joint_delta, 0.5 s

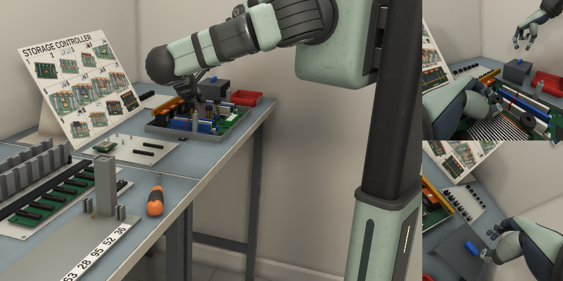R joints 117 15 4 68 -10 -16 -30, 673 -248 137, 1 -1 -100, 94 35 1, 28, tips 13 19 104, 20 60 106, 5 59 105, -8 34 55. L joints 65 29 89 84 13 8 -45, 557 -52 60, -12 -76 -64, -99 16 -1, 5, tips 14 -28 104, 13 -54 105, 5 -37 59, -8 -34 52. Torso joints 804. Base. Camera -434 1052 481, 61 -71 -36, -75 -66 2

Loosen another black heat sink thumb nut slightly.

R496499501494500498501501t500500500i500500500m500500500r500500500 L442496525595432766548495t506460473i511543468m500500496r500500496
